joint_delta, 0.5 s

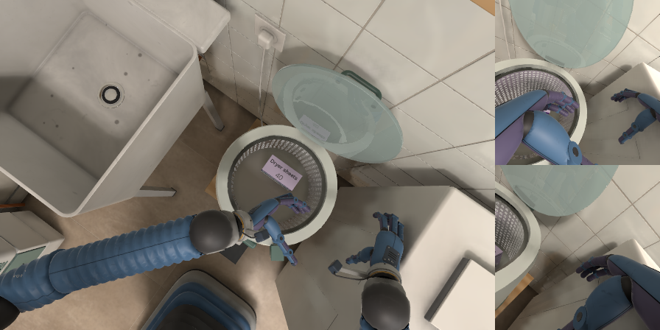R joints 32 20 -40 86 12 -69 39, 794 -123 731, 0 0 -100, 100 0 0, 116, tips 15 -27 139, 23 111 142, 6 111 142, -11 111 137. L joints 23 30 -40 98 48 -47 88, 707 37 792, 3 -91 -42, -83 -25 50, 116, tips 15 27 139, 23 -111 142, 6 -111 142, -11 -112 137. Torso joints 469. Camera 725 199 1523, 6 5 -100, 59 -81 0

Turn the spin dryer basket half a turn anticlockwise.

L527487474472564462463500t500500500m500500500r500500500
